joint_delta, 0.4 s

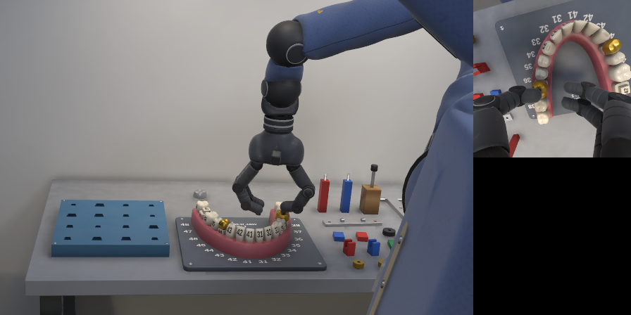R joints 11 118 -20 130 -68 16 115, 427 -613 865, -1 -1 -100, 98 18 -1, 33, tips 0 -28 154, 15 28 160, -15 27 160. Torso joints 511. Base. Camera 94 777 1420, 27 -92 -30, -95 -31 7

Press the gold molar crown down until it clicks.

R514496485503509493499502t500498509i500499500m500500500 T498 B500500500
